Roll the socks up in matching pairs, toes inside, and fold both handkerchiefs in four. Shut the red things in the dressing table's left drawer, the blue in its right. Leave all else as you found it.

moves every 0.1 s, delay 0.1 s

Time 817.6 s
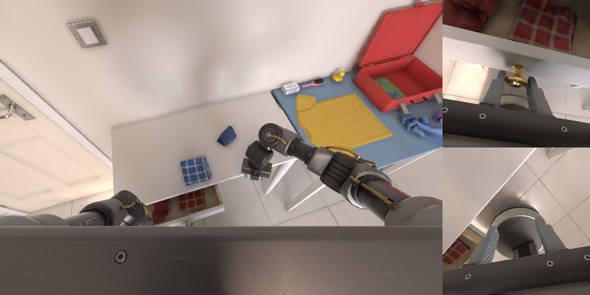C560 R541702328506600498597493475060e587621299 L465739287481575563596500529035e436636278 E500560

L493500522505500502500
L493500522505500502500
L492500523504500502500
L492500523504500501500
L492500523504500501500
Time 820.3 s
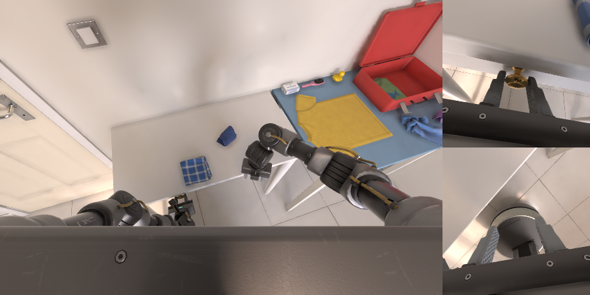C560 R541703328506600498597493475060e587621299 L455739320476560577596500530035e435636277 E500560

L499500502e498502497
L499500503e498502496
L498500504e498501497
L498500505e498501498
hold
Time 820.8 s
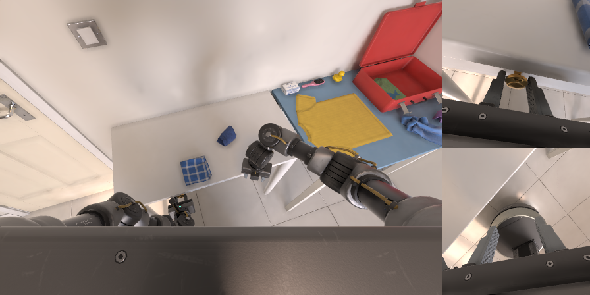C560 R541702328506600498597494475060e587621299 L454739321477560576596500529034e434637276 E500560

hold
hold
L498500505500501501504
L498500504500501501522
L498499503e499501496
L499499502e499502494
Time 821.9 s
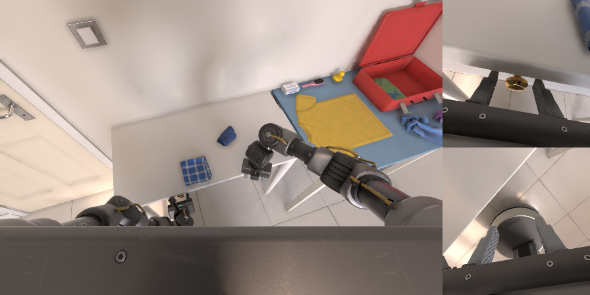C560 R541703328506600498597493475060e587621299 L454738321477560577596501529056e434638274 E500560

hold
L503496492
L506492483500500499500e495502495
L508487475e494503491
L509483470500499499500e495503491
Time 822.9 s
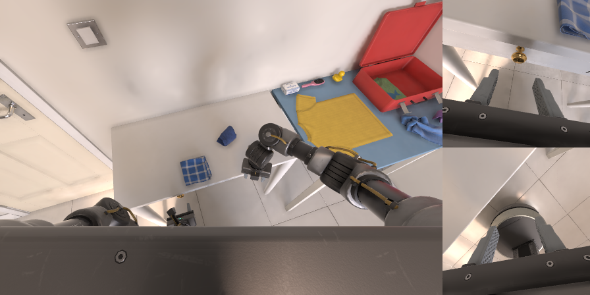C560 R541702328506600498597493475060e587621299 L458726300480571568596500529056e421636273 E500560

L489477477484500495500e457487501
L487476482485501496500
L486474486485502496500
L487473489485504497500
L488472492486506498500
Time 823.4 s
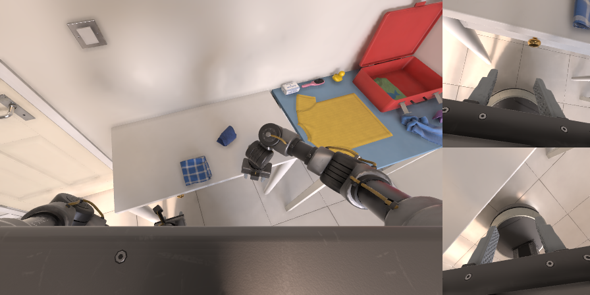C560 R541703328506600498597493475060e587621299 L452713290487589545596501527059e396627272 E500560

L490476494489506498500e457485464
L492483496493505499500e471491465
L495487497494503499500e483498463
L497488498495503499500e490502456
L497487498495503499500e499507446
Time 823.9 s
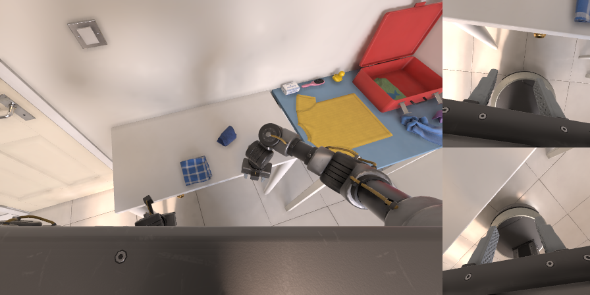C560 R541702328506600498597493475060e588621299 L448703287492595530598503519059e382624252 E500560

L496487498495503499500
L494488499496502499500
L494487500496502500500
L492488499496502500500
L492493499
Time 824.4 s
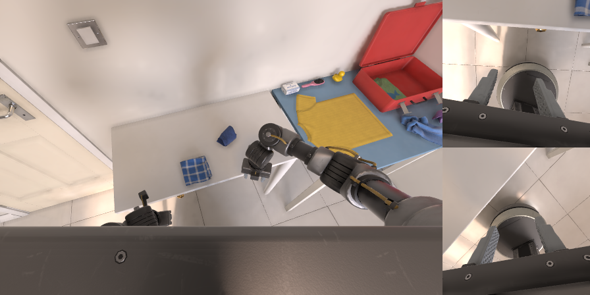C560 R541702328506600498597493475060e588621299 L446696285495598520599502512059e400632215 E500560

L496498500500500501500
L498499504
hold
hold
hold
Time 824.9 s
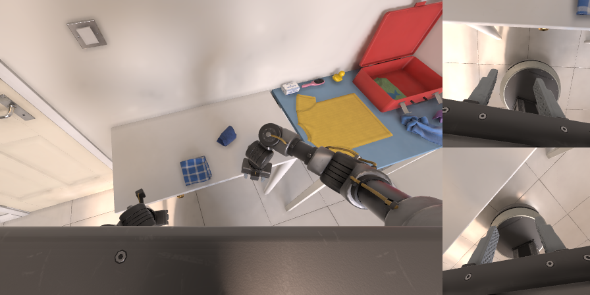C560 R542703327506600498597493475060e588621298 L445695285495598520599503512059e400632214 E500560

L502499499
L502499500
hold
hold
hold
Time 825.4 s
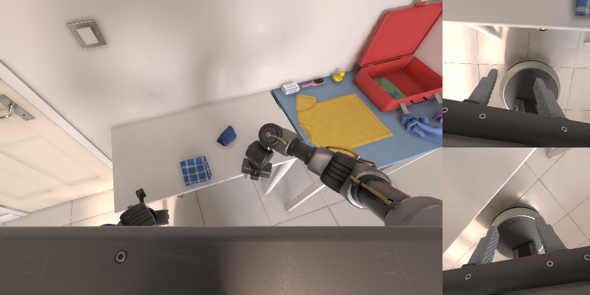C560 R541703328506600498597493475060e588621299 L445695285495598520599503512059e400632214 E500560

hold
B500500504
B500500517
B500500534
R498498500 L499499499 B500500550
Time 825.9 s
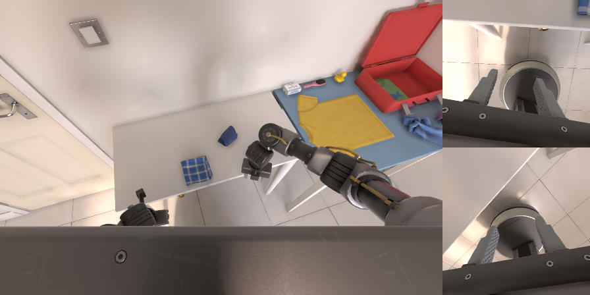C560 R541703328506600498597494475060e586621300 L444695285494598520599503512059e399632213 E500560

B500500560
L499499499 B500500565
R500500500 L499499500500499500500 B500500563
B500500558
B500500546
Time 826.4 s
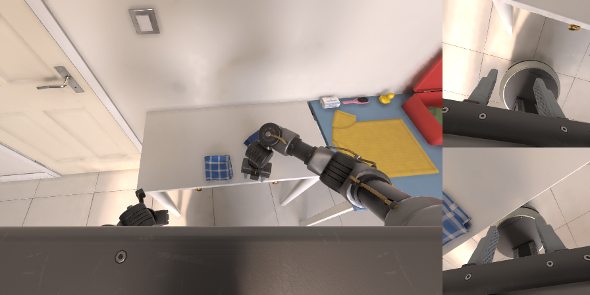C560 R541702328506600498597493475060e586621301 L445695285495598520599503513059e401632211 E500560

B500500530
L501500501 B500500512
R502502499 L502502501500501500500
hold
R501501500
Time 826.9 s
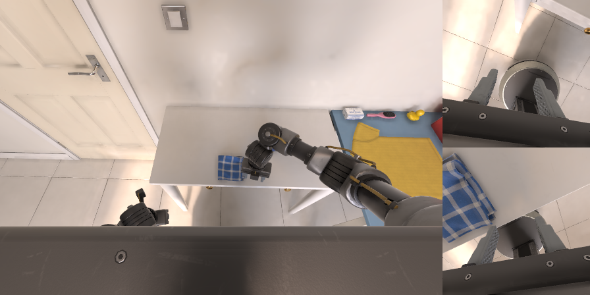C560 R541703328506600498597493475060e588621299 L445695285495598520599503512059e400632214 E500560

hold
R499499500
hold
hold
hold
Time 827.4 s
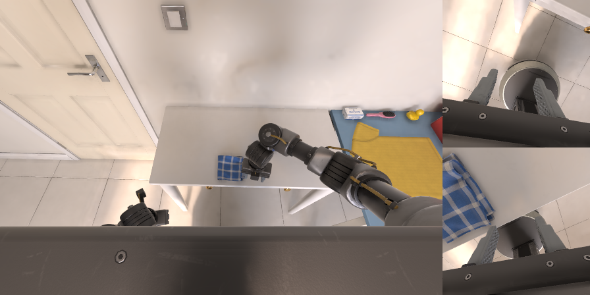C560 R541702328506600498597493475060e588621299 L445695285495598520599503512059e401632214 E500560

R499500499
R494501497500502502500
R485503494500506505500
R475504491500512509500
R466503488500516512500e498517479
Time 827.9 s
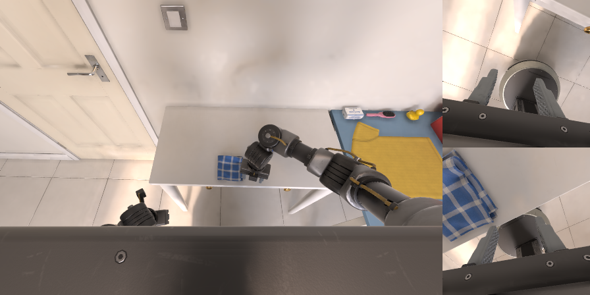C560 R535704325499600498594500466060e587623296 L445695285495598520599503512059e400632214 E500560

R460502486500521515500e497521471
R457501486499527518500e497523465
R457497489497532519500e498523460
R462494492496537520500e497524453
R470492498495542521500e498523447
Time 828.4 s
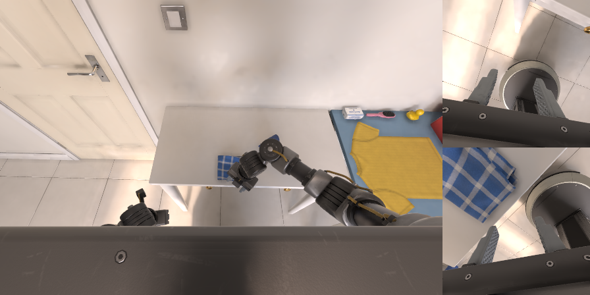C560 R514703319468595503561523424060e585635277 L445695285495598520599503512059e400632214 E500560

R483491502494546520500e498522441
R499492506493549519500e498518438
R517495508492551517500e498514434
R536498507491552515500e498509433
R552502503491552512500e498504433
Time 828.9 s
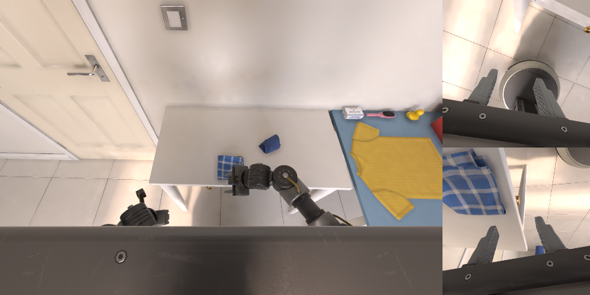C560 R516700322453583529471516406060e583643246 L445695285495598520599503512059e400632214 E500560

R566506496492552509500e498499434
R576508489493549507500e497495437
R581508481493546505500e497492442
R582507474494542502500e497489447
R578505470496537500500e498487453
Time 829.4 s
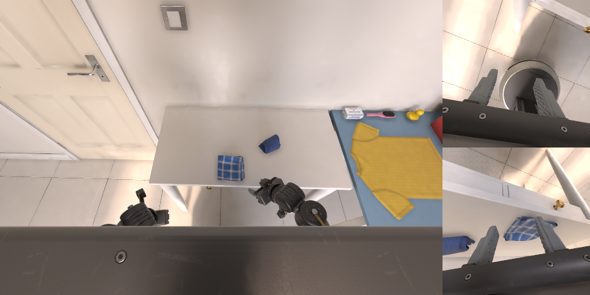C560 R555703315478584549408498461060e582640214 L445695285495598520599503512059e400632214 E500560

R569502470497532499500
R558500472498526498500
R545499477498519498500
R530499484499513498500
R515499492
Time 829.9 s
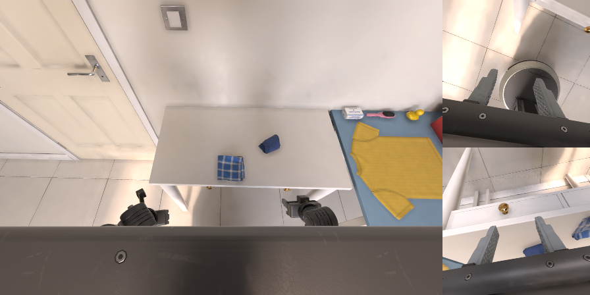C560 R582704302499587550400499501060e581635199 L445695286495598520599503512059e400632214 E500560

R505500497500502499500
R501500500
hold
hold
R501504501502500500500
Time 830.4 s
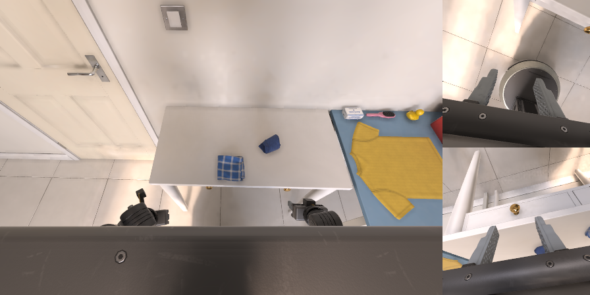C560 R584704300502587550400500504060e581635198 L445695285495598520599503512059e400632214 E500560

R502510503505500500500
R503518505508500500500
R503523507510500499497
R503525508511500499500
R503524510511500499500
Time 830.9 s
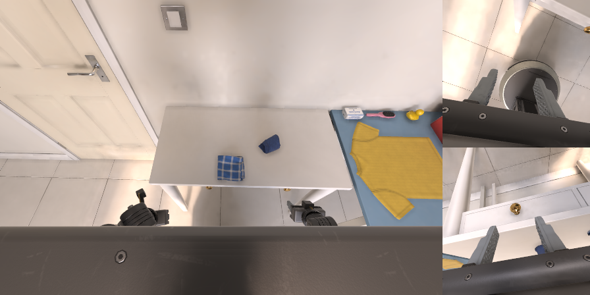C560 R585712303503580560400500504060e579636200 L445695285495598520599503512059e400632214 E500560

R503522511511500500500
R502522512511500500500
R502521513510500500500
R501520514509500499500
R501519517508500499500
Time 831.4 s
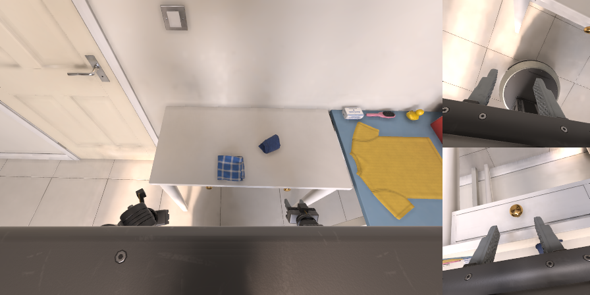C560 R587724310503566575400500504057e578639209 L445695285495598520599503512059e400632214 E500560

R500518519507500500500
R501514517506500500500
R501509512504500500500
R501504506
R500501502
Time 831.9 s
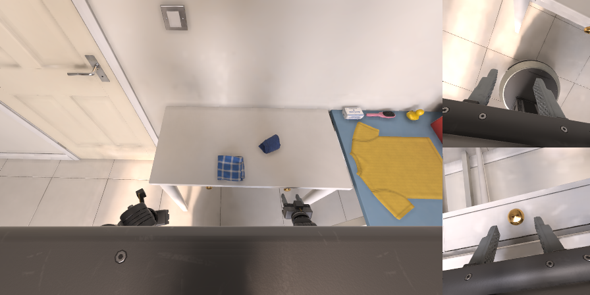C560 R587731318503558582400500504057e578642220 L445695285495598520599503512059e400632214 E500560

hold
hold
hold
hold
R500501500
R500502500
